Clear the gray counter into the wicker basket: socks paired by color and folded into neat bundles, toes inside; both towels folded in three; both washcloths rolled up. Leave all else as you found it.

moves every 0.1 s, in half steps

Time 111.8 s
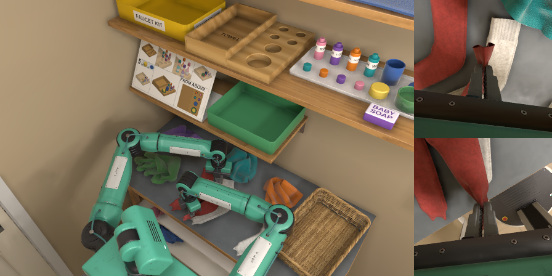C546 R472822453500600499548499412004e553765406 L503824495500600500598500479004e411760500

R469498525 L469498525
R477500519 L477498519
R487498509 L487498509
R498498501
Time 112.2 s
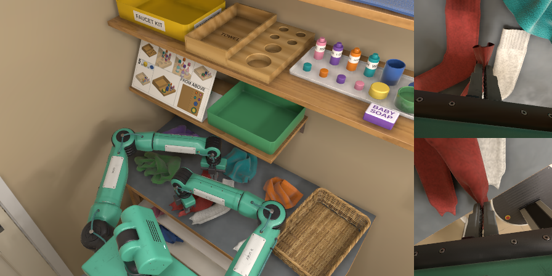C546 R468822457500600499548499412004e548765410 L498824498500600500598500479004e405761501

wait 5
R501498496
hold
R501498496
hold
hold
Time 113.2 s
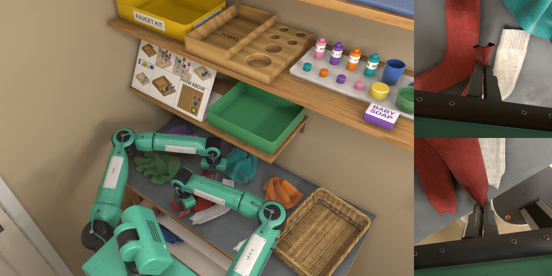C546 R468822457500600500548500412004e548765410 L498824498500600500598500479004e405761501

hold
R496500509 L496500507
R491504520 L491502520
R486508530 L486506530
